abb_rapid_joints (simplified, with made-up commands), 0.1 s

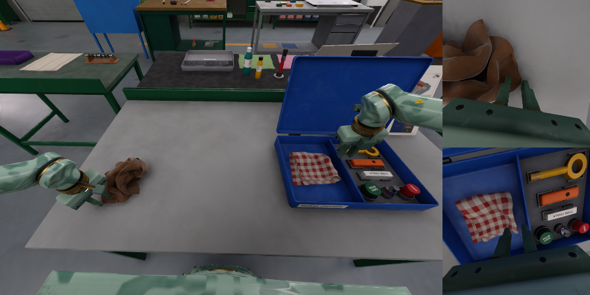R joints 100 61 -111 92 -124 92 4, 488 -419 126, 1 -15 -99, 2 -99 15, 23. L joints 88 82 -120 111 -124 62 -97, 340 433 13, 4 -2 -100, -90 42 -4, 23. Torso joints 354. Base. Head 2 50. Camera 136 3 565, 64 2 -77, 4 -100 0
T_ROB_R: MoveAbsJ [100.4,60.9,-110.9,91.8,-123.5,91.5,4.0], v10, fine, tool0;
T_ROB_R: g_MoveTo 22.5;
T_ROB_L: MoveAbsJ [88.4,82.0,-119.9,111.1,-123.8,62.4,-97.3], v10, fine, tool0;
T_ROB_L: g_MoveTo 22.9;
Set_torso [353.6];
Set_base [0.0,0.0,0.0];
Set_head [2.1,50.3];

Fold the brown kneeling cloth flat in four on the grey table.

T_ROB_R: MoveAbsJ [100.5,60.9,-110.9,91.9,-123.6,91.7,4.0], v20, fine, tool0;
T_ROB_L: MoveAbsJ [88.1,81.1,-119.8,110.3,-123.7,61.5,-97.1], v50, fine, tool0;
T_ROB_L: g_MoveTo 12.5;
Set_base [0.2,0.0,0.0];
